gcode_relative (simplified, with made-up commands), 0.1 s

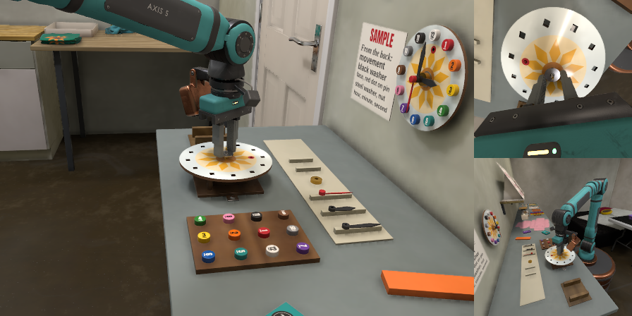R 531 250 71, 1 1 -100, -86 -51 -1, 29. Base. Camera 288 -531 414, 30 86 -41, 95 -31 5

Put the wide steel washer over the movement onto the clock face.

G91 G1 X0.1 Y1.0 Z-2.5 A0.0 B0.0 C0.0 S24.6
